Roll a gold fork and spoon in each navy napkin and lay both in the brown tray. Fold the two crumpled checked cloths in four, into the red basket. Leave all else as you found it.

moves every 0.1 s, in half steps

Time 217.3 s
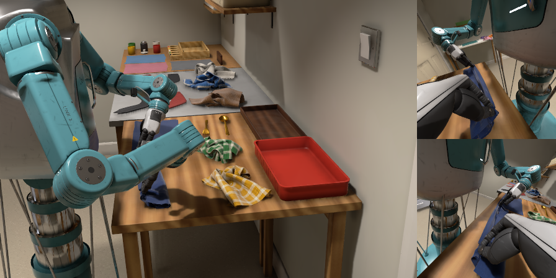C521 R453637525453588491480500598000t516540622i517554624m507545563e436594452 L440637588454588490479500598000t512461625i516448626m506455563e400595656

R518498502494500519500 L518498504496500520500
R518498502496500520500 L518498504496500520500
R516498503496500520500 L518498504496502520500
R516500503496500520500 L516500503496502522500
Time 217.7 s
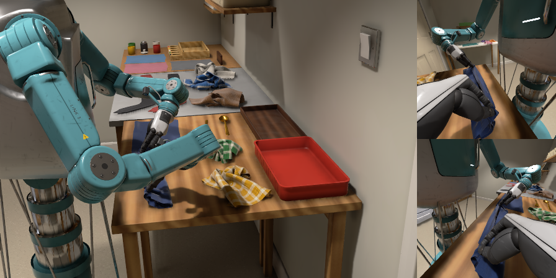C521 R456636525441580488480500598000t516540622i517554624m507545563e442595458 L443636588441580488480500598000t512461625i516448626m506455563e406596652

R516500503496500522500 L515502505496500520500
R516500503496500522500 L513502505496500520500
R514500503496500520500 L514500503496500520500
R514502501496500518500 L514500503498500520500
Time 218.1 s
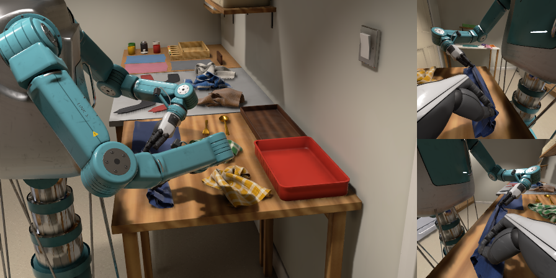C521 R459636526429569486480500598000t516540622i517554624m507545563e446595464 L446636589430569485480501598000t512461625i516448626m506455563e412596648

R508502500496500511500 L508500502500500512500
R502500500
hold
hold
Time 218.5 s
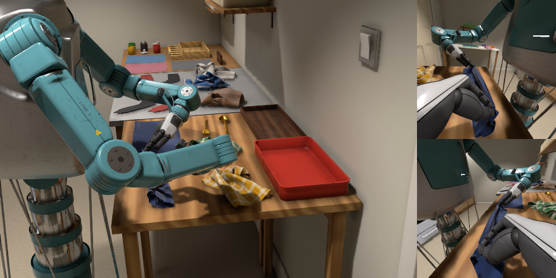C521 R460636526427566485480501598000t516540622i517554624m507545563e448595467 L446636589427567485480500598000t512461625i516448626m506455563e414595646

hold
hold
R504500499499498506500 L504500503499500506500
R508500500497498514500 L507500504497500514500
R510500502497500516500 L512500502496500518500
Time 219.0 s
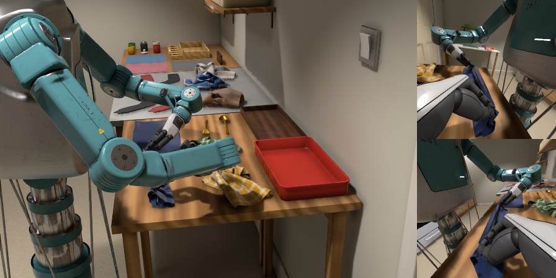C521 R460636526423561483479500598000t516540622i517554624m507545563e449595469 L447635589423562484479500598000t512461625i516448626m506455563e416595645

R510500502497500516500e519492518 L510500502497500516500
R510498502497500516500e521488517 L508500502497500516500
R510498502497500516500e520490521 L508500502497500516500
R508500502499500516500e518490522 L509500504497502516500
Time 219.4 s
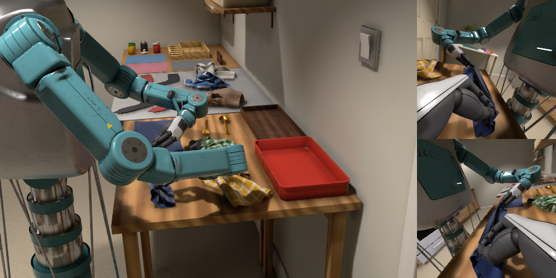C521 R462635527416551483480500598000t516540622i517554624m507545563e453593473 L449635590416552482479500598000t512461625i516448626m506455563e420595641

R510500500497500516500e519490524 L509498504497502516500
R512500500497500516500e521490529 L510500502497500516500
R514500503497500516500e522488533 L512500502497500516500
R514500503497498516500 L513500505497500516500
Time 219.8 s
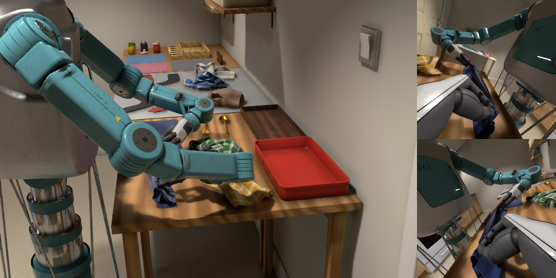C521 R465634527410540482480500598000t516540622i517554624m507545563e458591479 L451634590411541481480500598000t512461625i516448626m506455563e425593636

R514500503497500516500 L514500503497500516500
R514502503497500516500 L512502502497500516500
R514500501495500513500 L512500502497500516500
hold
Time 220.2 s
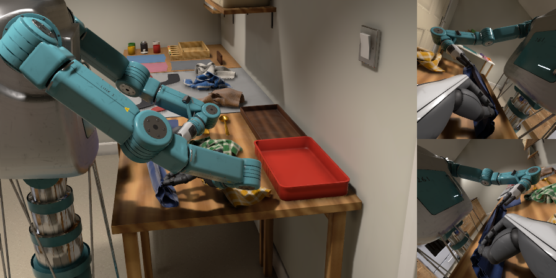C521 R467634528407530481480500598000t516540622i517554624m507545563e462588490 L454634590407529480479500598000t512461625i516448626m506455563e433590629

R502500500500498502500
R500500500
R500500500500500500500 L500500502
hold
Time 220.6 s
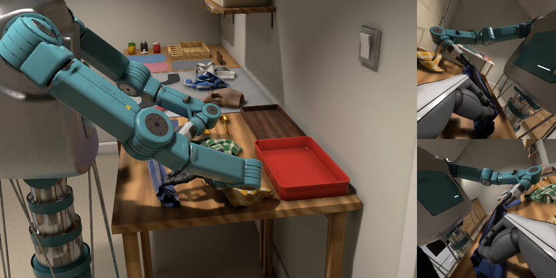C521 R467634528407530481479500598000t516540622i517554624m507545563e463587492 L454634590407530480479500598000t512461625i516448626m506455563e433590628

hold
hold
R504500501 L504502503
R508502500500500498500 L508502502500502498500
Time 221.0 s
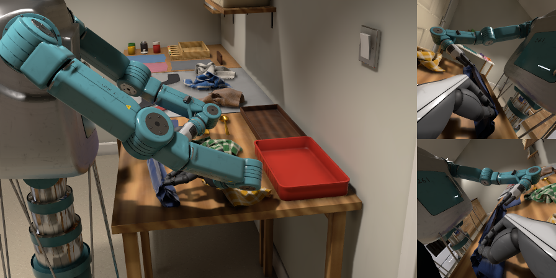C521 R468634528406530481480500598000t516540622i517554624m507545563e463587492 L454634591407530480479500598000t512461625i516448626m506455563e434589628

R508502500 L508502502e515486497
R508502502499500496500 L508502502500500498500e512488500
R508504502 L509502504501500496500e511488494
R508502500500500498500 L508502502
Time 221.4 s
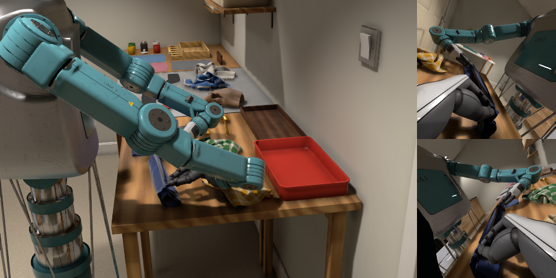C521 R469635528407532481480500598000t516540622i517554624m507545563e464586495 L456635591407532481480500598000t512461625i516448626m506455563e437587626

R506500501
hold
hold
hold
hold
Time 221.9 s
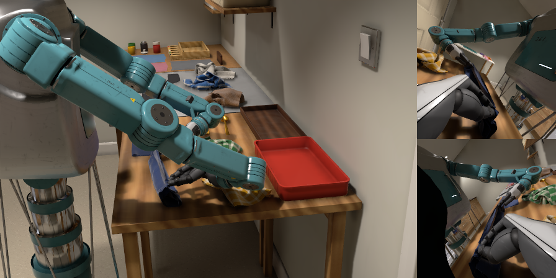C521 R470635528407532481480500598000t516540622i517554624m507545563e465584498 L456635591407532481480500598000t512461625i516448626m506455563e438586625

R506504499501498494500t501511496i502489496m500500501 L505502503503500495500t505481493i504519492
R510504500502498488500t500501499i500498499m500499505 L511504504504500491500t504493496i501505497m500501505
R512504500503500486500t499490501i499509501m500499510 L513504507502498488500t503507499i499489500m500499507
R513504499502500488500t499487502i498513502m499500507 L513504505502498488500t503513500i499483500m500501510
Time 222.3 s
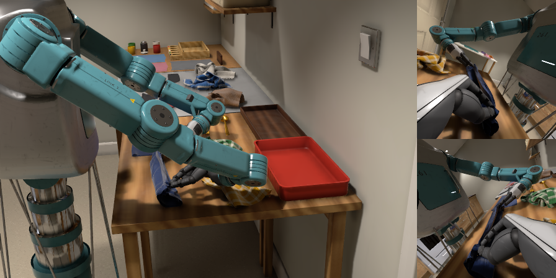C521 R472636528410539481479500598000t516536622i516557624m507543569e465584496 L458636592410539481479500598000t514462624i516444625m506456568e438586627

R514502501502500488500t499487502i498513502m500500504 L513502505503500486500t503515501i499484500
R516502501502500488500i499507501m500500502e507490485 L513502505503500486500t500510501i499491500
R515500499503500486500m500500502e505494475 L513500507503500486500t500503500i500498500m500500502
R513498499503500484500m500500502e501498467 L513498507503500486500i500501500
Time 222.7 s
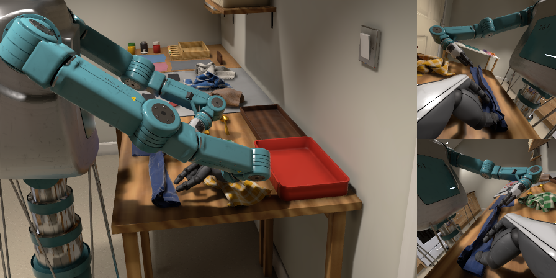C521 R476636528415548481479500598014t515527624i515567625m507544573e467583492 L461636593414548482480499598015t515474625i515432626m506457574e437585630

R512496500503500484500m500500502e499498465 L511494504503500484500
R512494500503502484500e498500461 L511494504504500482500
R512492500504502482500 L511492504504500482500
R510490500504500480500 L509490504504500482500
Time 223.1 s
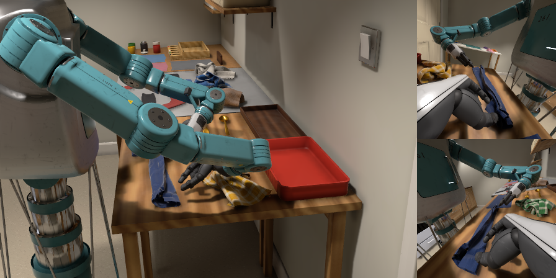C521 R478636528421559483479501598014t515526624i515567625m507543574e466583484 L464635594421559484480499598014t515474624i516432626m506456574e435585636

R506488499504500480500 L506488501504500480500
R504486501504500480500 L502486500504500480500
R502484500506500479500 L502484500504500478500
R502484500506500479500 L502484500504500478500
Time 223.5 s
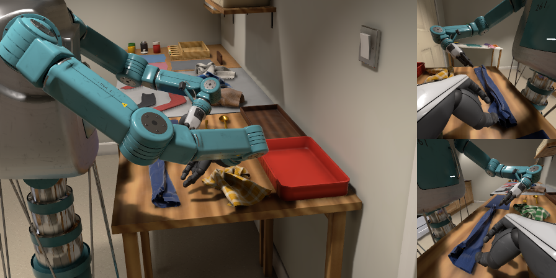C521 R480633528432572485479500598014t515526624i515567625m507543574e465582475 L465633595431572487480499598014t515474624i516432626m506456574e430586643

R502484500504500478500 L502484500502500480500
R502486500504500480500 L502486500502500482500
R500492500 L500492500502500488500
hold
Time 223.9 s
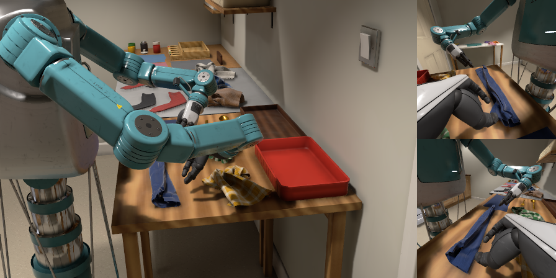C521 R480631529440579487479500598014t515526624i515567625m507543574e463581469 L466631594440579488480500598014t515474624i516432626m506456574e427586647

R500500500500502500500
hold
R500500500500500500500
R500500500500500500500t500502500i500498500 L500500500500498498500t500498500i500502500
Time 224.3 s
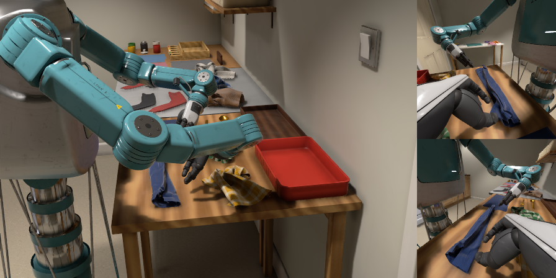C521 R480631529440579487479500598014t515526624i515567625m507543574e463581468 L466631594440579488480500598014t515474624i516432626m506456574e427586648

R494498501495510495500t501504499i501495499 L497498493507488495500t500495499i500505499m500500499
R487498501488522487500t500501500i500498500 L493498484515478495500t500498500i500502500m500500499e476498528
R484496501487526485500t501504499i501495499 L490496480518474493500t500495499i500505499
R484496501486526487500t501510498i502490497m500500497 L492496480518474491500t500501500i500499500m500500501
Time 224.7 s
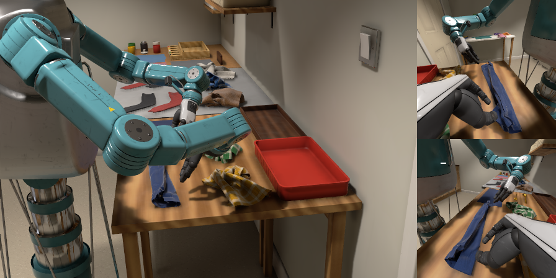C521 R478630529445583489495510599009t515529623i516563625m507544574e460581461 L465630591445583488464490593008t516470624i516437625m506457574e422585652

R485496503486528487500t500499500i500499500m499500500 L494496480518474491500m500500501
R483496503487528485500t499497501i499504501 L492496480518474493500
R484494501489526485500 L492494478516474493500
R484496501488526487500i499504501m500500501 L492496480516474491500
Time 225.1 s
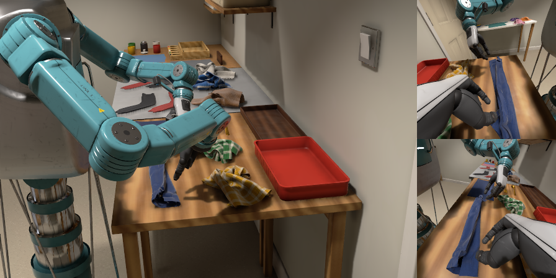C521 R475629530452587491516519597010t515529624i515564625m506544574e455579453 L463629587453587489446482582011t515472624i516435625m506456574e418585656

R483496503486526487500 L492496480518474491500
R483496503486528487500e491486476 L492496480518474493500
R483498503488528487500 L492498480515472495500
R485502501490528488500 L492502480515470497500
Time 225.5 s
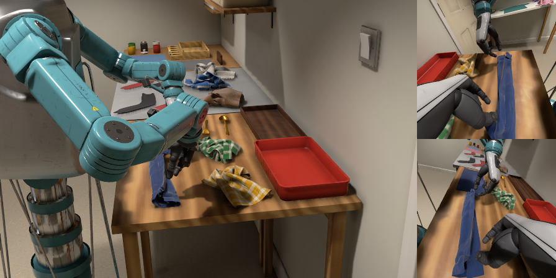C521 R471629530459591492538525589011t515528624i515565626m506544574e453577447 L462629583459591491430475567011t515472624i516435625m506456574e417586657

R485504501490530490500 L494504480513470497500
R485506501491530492500 L494506480513470499500
R483506503492530490500 L493506482513470499500
R484506501490530490500 L494506480513470499500
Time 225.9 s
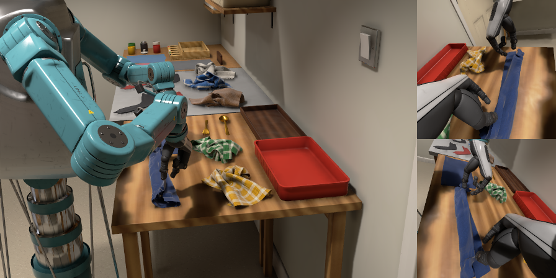C521 R468630531465593494558527577011t515528624i515565626m506544574e450578445 L461630579463592491417471547011t515472624i516435625m506456574e416589654

R485506501490530490500 L494506480513470499500
R485506503492530490500 L494506480513470499500
R485506503492530490500 L493506482515470499500
R485504503492530490500 L493504482515470499500
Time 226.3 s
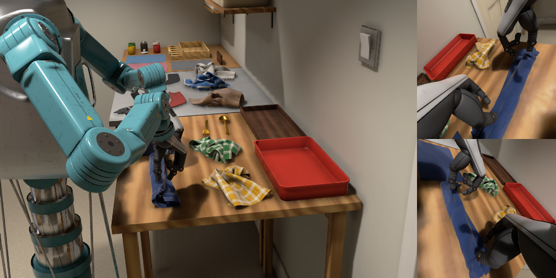C521 R465632531471595495576526559011t515528624i515565626m506544574e447582446 L459632575465593492408468524011t515472624i516435625m506456574e418593648

R485506503489530492500 L496504481513470499500
R485506503491528492500 L493506482511474498500
R490504500495518495500 L496504489508484500500
hold
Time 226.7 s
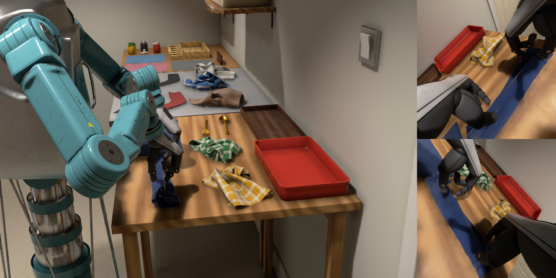C521 R463632531474597495586525545011t515528624i515565626m506544574e445587450 L459632572467594493406468507011t515472624i516435625m506456574e419596641

R500500500
hold
hold
hold
R502506502501500496500 L502506500501500496500
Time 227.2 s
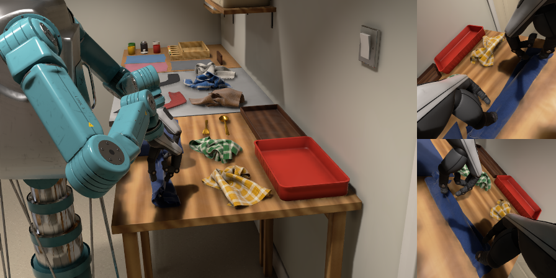C521 R463632531474597495586525545011t515528624i515565626m506544574e445587450 L459632572467594494406467507011t515472624i516435625m506456574e419596641

R503512505500500492500 L504512501500500492500
R503516505500500492500 L504514501500500490500
R501516504501500494500 L504514501502500490500
R502514502 L502514500502500492500
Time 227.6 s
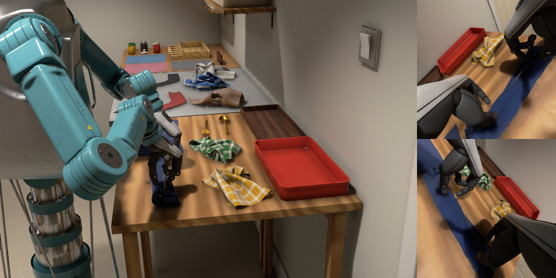C521 R464636532479598495587520545011t515528624i515565626m506544574e444588450 L460636572474596495404474507011t515472624i516435625m506456574e417597641

R500516500 L500516500
R500516500 L500516500
R500516500 L500516500
R500510500
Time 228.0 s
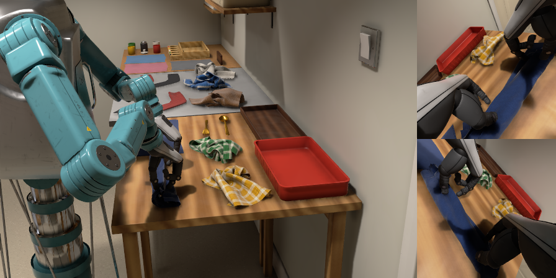C521 R464639532479598495587520545011t515528624i515565626m506544574e443589450 L460639572475597495403475506011t515472624i516435625m506456574e416597642

hold
L500500500
hold
hold
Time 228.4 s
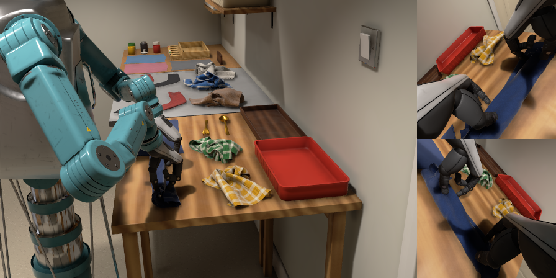C521 R464639532480598495587520545011t515528624i515565626m506544574e443589450 L460639572475597494403475506011t515472624i516435625m506456574e416597642

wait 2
Rt500503500i500497500 Lt500498500i500501500
Rt500505500i500494500 Lt500496500i500504500
hold
Rt500504500i500494500 Lt500497500i500504500
Rt500504500i501494500 Lt500497500i500504500
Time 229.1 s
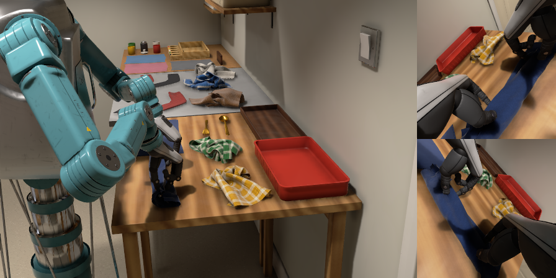C521 R464639532480598495587520545004t515533624i516559626m506544574e443589450 L460639572475597494403475506005t515468624i516438625m506456574e416597642

Ri501494500 Li500504500
Rt500504500i501494499 Lt499497500i500504500
Rt500504500i501494499 Lt499497500i500504500
Rt500504500i501495499 Lt500497500i501504500
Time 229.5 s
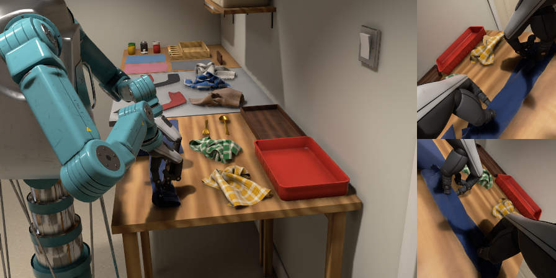C521 R464639532480598495587520545000t515536624i517553626m506544574e443589450 L460639572475597494403475506001t515465624i516442625m506456574e416597642

Rt500504500 Lt500497500i500504500
Rt500505500i500496499 Lt500497500i500505500
Rt500506500i500495499 Lt500497501i500504500
Rt500507499 Lt500497500i501505499
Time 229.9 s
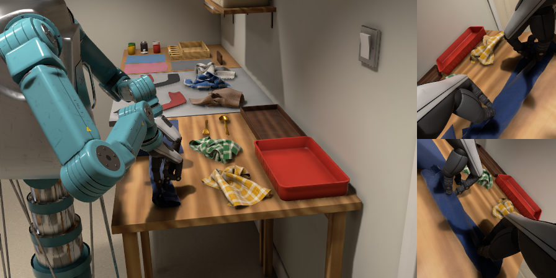C521 R464639532480598495587520545000t515538625i516552626m506544574e443589450 L460639572475597494403475506000t515462624i516447626m506456574e416597642

Rt500506499i500497499 Lt500495500i501506498
Rt501512496i502490497m500500498 Lt500493499
Rt502518493i503482493m500500497 Lt500494500i500501500
Rt503523490i504478490 Lt501491497i501509497m500500499
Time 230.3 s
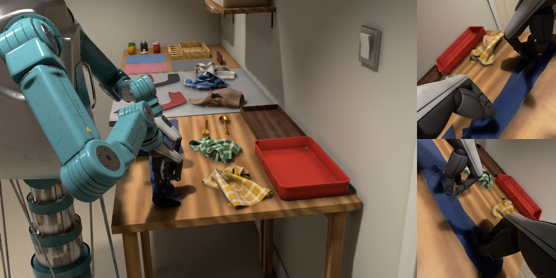C521 R464639532480598495587520545000t515539625i518552626m506544573e443589450 L460639572475597494403475506000t515461625i516447626m506456574e416597642

Ri503478490m500500497 Lt502484494i503517494m500500497
Rm500500497 Lt503478491i505524490
Rm500500497 Li504523490m500500497
Rm500500497 Lt502477490m500500497
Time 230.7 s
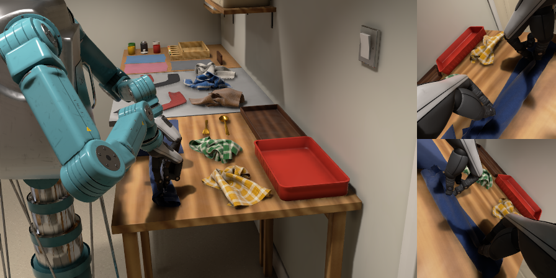C521 R464639532480598495587520545000t514540625i517552626m506544570e443589450 L460639572475597494403475506000t515461625i517449626m506456572e416597642

Rm500500497 Lm500500497
Rm500500497 Lm500500497
Rm500500497 Lm500500497
Rm500500497 Lm500500497
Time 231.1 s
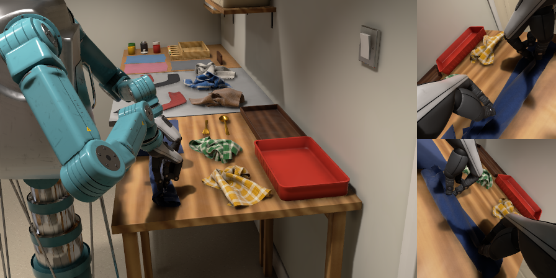C521 R464639532480598495587520545000t514540625i517552626m506544566e443589450 L460639572475597494403475506000t515462625i517449626m506456568e416597642

Lm500500497
Rm500501498 Lm500500497
hold
Lm500499498
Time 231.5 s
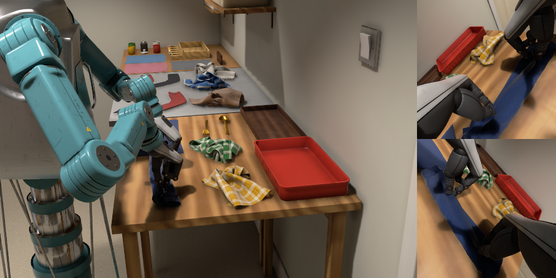C521 R464639532480598495587520545000t514540625i517552626m506545563e443589450 L460639572475597494403475506000t515461625i517449626m506456564e416597642

hold
hold
R504496501498500508500 L502498500498500508500
R508494502497500516500 L506496501497500516500e517490497
R512494502496500520500 L508494502496500518500
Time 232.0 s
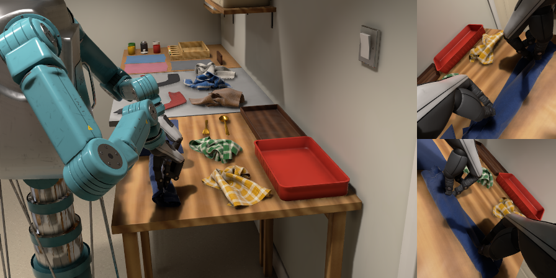C521 R464639532474596494586526545000t514540625i517552626m506545563e444589451 L460639572469595493405470507000t515461625i517449626m506455563e417597641

R512494502496502520500 L508494502496500518500
R512494502496500520500 L506494501496500518500
R512494502496500520500 L506496501497500516500
R512496502496500520500 L508498502497500516500
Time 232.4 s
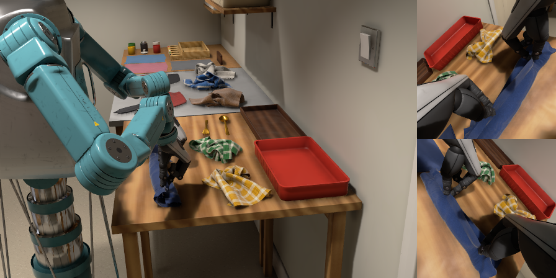C521 R466637533460591491581539543000t514540625i517552626m506545563e449588455 L461637572458590491409458508000t515461625i517449626m506455563e421595640

R512498502496500520500 L510498502496500518500
R512500502496500520500 L510498502496500518500
R514500503496500518500e521492517 L510500502496500518500
R516502503496500518500 L510502502497500516500t504477491
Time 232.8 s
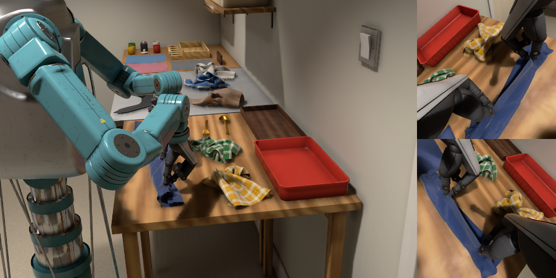C521 R468637533447584489575552542000t514540625i517552626m506545563e453587458 L463637573446583489416447509000t513461625i518449625m506455563e424594638

R516502501496500518500 L510502502497500516500
R514502503496500518500 L510502502496500518500
R514502503496500518500 L510502502496500518500
R516502503497502516500 L510502502497500516500
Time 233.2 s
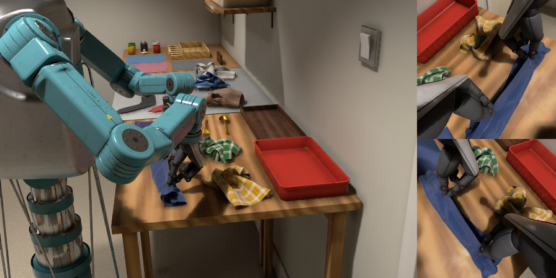C521 R471637534436576487567563540000t514540625i517552626m506545563e456586463 L464637573436576487423437511000t512461625i518450625m506455563e427593635

R514500503497500516500 L510500502497500516500
R508500502498500510500 L506500501
hold
hold
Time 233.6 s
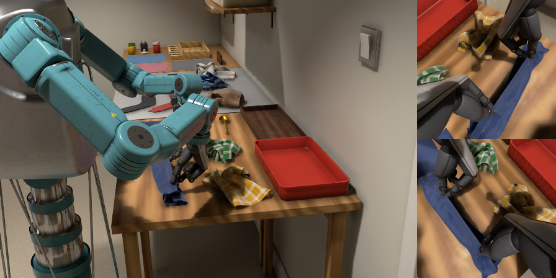C521 R473637534431571486562568539000t514540625i517552626m506545563e458586466 L465637573431571486428432512000t510460624i518451625m506455563e429592634

Lt507478492
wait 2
L500500500
L500500500500500502500
R506502501499500504500 L504502501499500504500
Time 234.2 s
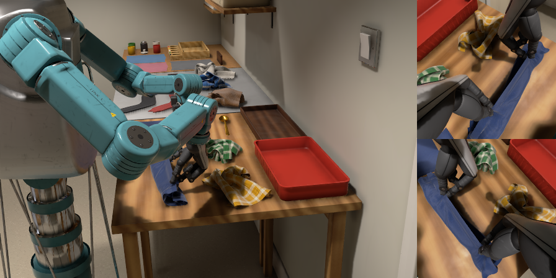C521 R473637534431571486562568539000t514540625i517552626m506545563e458586466 L465637573430570486428431512000t510459624i518451625m506455563e429592634

R512502502498500508500 L508502502498500508500
R514502503498500510500 L512504502498500510500
R514502503498500508500 L512504502498500508500
R514504503496498507500 L510504502498500508500
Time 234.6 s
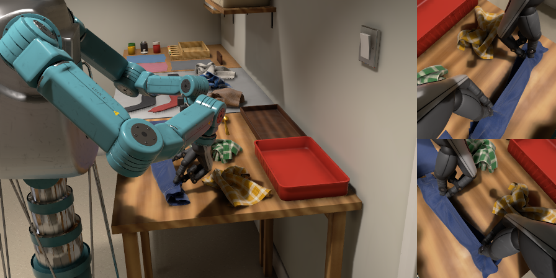C521 R475637535427567485558572538000t514540625i517552626m506545563e460586469 L467637573426566485432427512000t510459624i518451625m506455563e431591632

R514504503496498507500 L508504502498500508500
R514504503498500508500 L508504502498500508500e513488495
R514504503498500508500 L508504502499500506500e517486497
R514506503499500506500 L508506502499500506500e515488499
